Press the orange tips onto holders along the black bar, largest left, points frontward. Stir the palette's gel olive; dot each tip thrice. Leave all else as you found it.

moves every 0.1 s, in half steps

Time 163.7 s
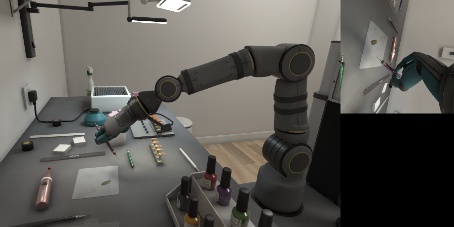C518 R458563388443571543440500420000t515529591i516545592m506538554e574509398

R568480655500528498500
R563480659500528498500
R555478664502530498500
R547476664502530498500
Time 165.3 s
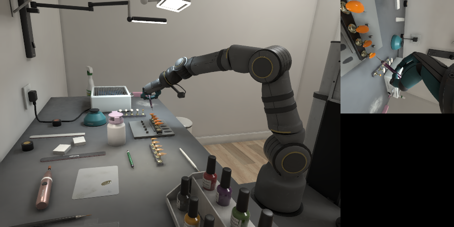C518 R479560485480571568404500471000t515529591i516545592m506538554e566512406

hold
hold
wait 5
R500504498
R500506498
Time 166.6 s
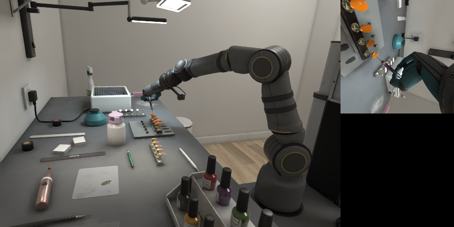C518 R479562485480570568404500472000t515529591i516545592m506538554e565512406

R497512508
hold
R500496496
R501488492
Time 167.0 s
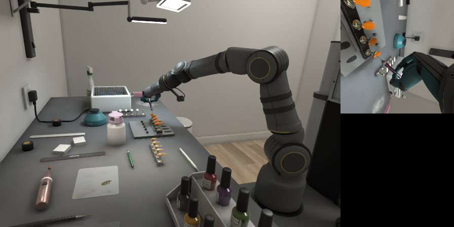C518 R479563486480571568404500472000t515529591i516545592m506538554e564513407

R497488490
R491492493
R490502499
R493510507
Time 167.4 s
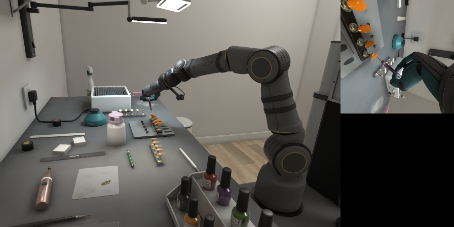C518 R478562485480570568404500472000t515529591i516545592m506538554e565512406

hold
hold
R500496496
R501490492
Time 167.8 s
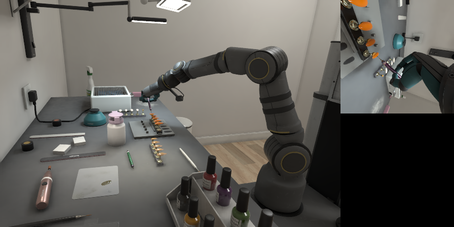C518 R478563486480570568404500472000t515529591i516545592m506538554e564513407

R497488490
R491494493
R490502501
R491512507
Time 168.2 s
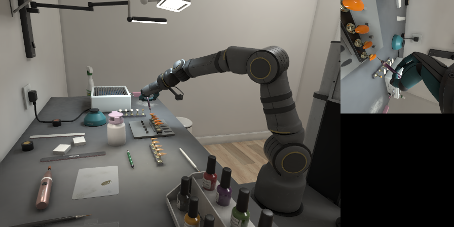C518 R477562485480570568404500472000t515529591i516545592m506538554e564513406

hold
hold
R500496496
R503490492
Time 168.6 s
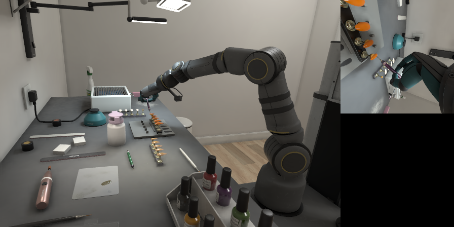C518 R476563485480571568404500472000t515529591i516545592m506538554e563513407

R503488492
hold
hold
hold
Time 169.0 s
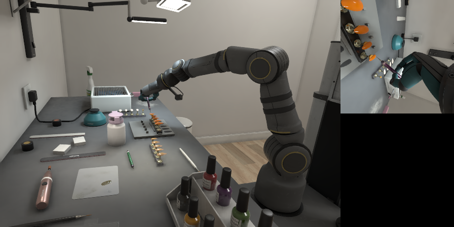C518 R477561484480570568404500472000t515529591i516545592m506538554e564513406

hold
R498494500t502504498
R499490494
R500484474500494500500
R499478444500488500500
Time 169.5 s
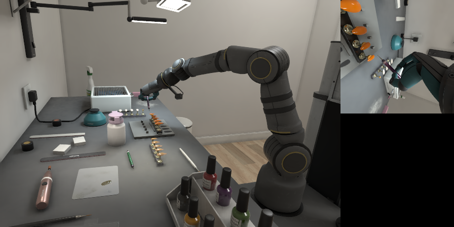C518 R477560483480570568404500472000t516529591i516545592m506538554e565512406

R499478398498480500500
R499478359498472500500
R497482332500466500500
R492486320500464500500
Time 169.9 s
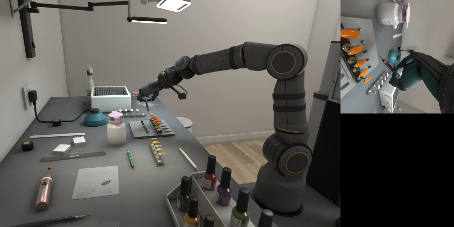C518 R477557468473571565408500461000t516529591i516545592m506538554e577509404

R483492317500464500500
R475498315500464498500
R467504316500464498500
R461508317500464498500
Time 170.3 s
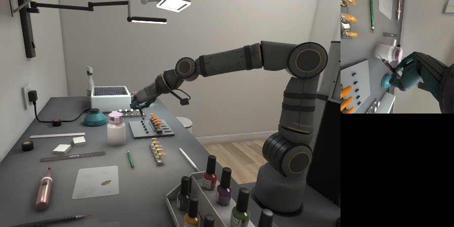C518 R473556434459570558419500442000t516529591i516545592m506538554e587509403

R456514319498466500500
R450520322498466500500
R442526326498468500500
R435532331498470500500
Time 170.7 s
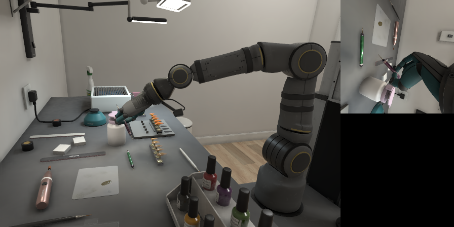C518 R465559405449571549431500427000t516529591i516545592m506538554e582509401

R429540338500472500500
R430546352500474500500
R448556390500480500500
R468562437
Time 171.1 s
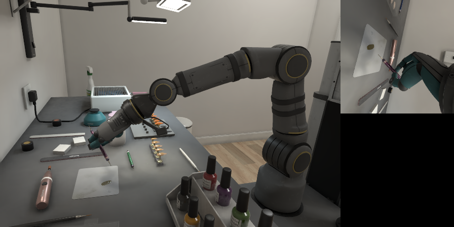C518 R454566380443571541442501418000t516529591i516545592m506538554e569511395

R488554473
R495540492
R498522500
R500512500498498500500
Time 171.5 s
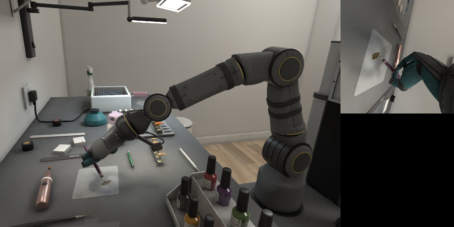C518 R453573377442571540444501417000t516529591i516545592m506538554e565512393

R500506502t499504498
hold
R498502500500500500500
R498500500
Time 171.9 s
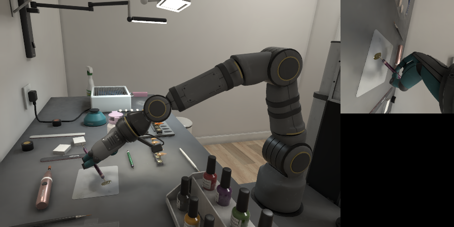C518 R453574377441571539445500417000t515529591i516545592m506538554e565512394

hold
hold
hold
R500494500
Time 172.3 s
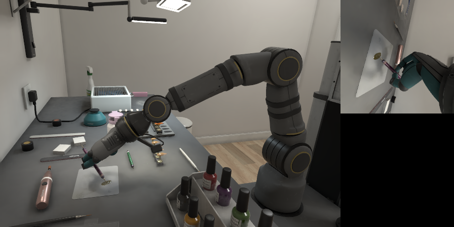C518 R452574377441571539444500417000t515529591i516545592m506538554e565512394

R500488502
R505468510500502500500
R512452525500504500500
R536450563500512500500
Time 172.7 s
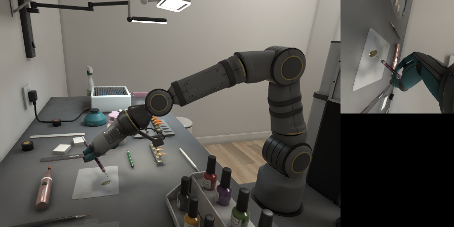C518 R454569378442571540444500417000t515529591i516545592m506538554e567511394

R558460603500518500500
R575470636500526500500
R578472654500528500500
R573472662500530500500
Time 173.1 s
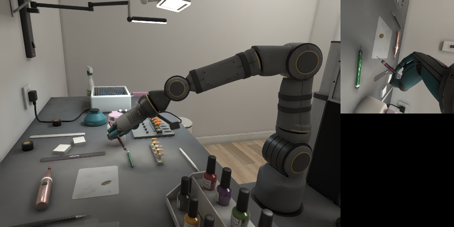C518 R465564400447571547433500426000t515529591i516545592m506538554e580509399

R567472667500532498500
R559472669500534498500
R554470672502536498500
R548472674502536500500
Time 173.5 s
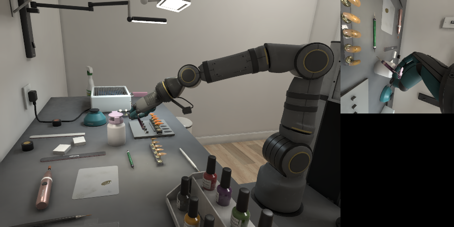C518 R475559427457571556421500439000t515529591i516545592m506538554e589509403

R540476677500536500500
R532488680500536500500
R524496681500538498500
R518506675502538498500
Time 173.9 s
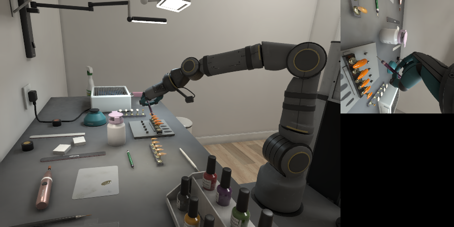C518 R480557453467571562411500454000t515529591i516545592m506538554e587509404

R513510664502536500500
R508516630502528500500
R504516594502520502500
R501514552
